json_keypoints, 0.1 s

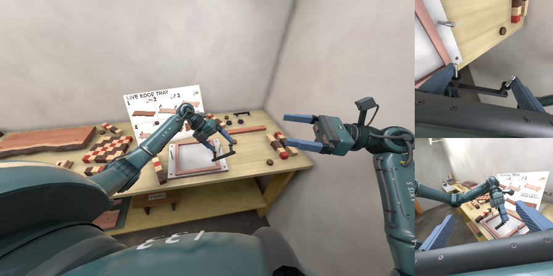R 482 -66 338, -4 100 -7, 100 4 1, 110. L 537 141 151, 11 -72 -69, 1 -69 72, 101. Base. Camera 107 32 575, 70 28 -66, 38 -93 0
{"right": {"points": [486.9, -185.5, 346.4, 417.4, -68.4, 337.4, 547.3, -63.4, 338.7]}, "left": {"points": [523.2, 227.3, 233.9, 537.6, 99.7, 194.6, 535.8, 183.2, 107.7]}, "base": [0.0, 0.0, 0.000]}

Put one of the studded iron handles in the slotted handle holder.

{"right": {"points": [486.8, -185.4, 346.7, 417.3, -68.3, 337.7, 547.2, -63.3, 339.0]}, "left": {"points": [506.2, 253.4, 240.9, 500.1, 125.4, 207.2, 533.5, 194.4, 125.5]}, "base": [-0.1, 0.0, 0.000]}
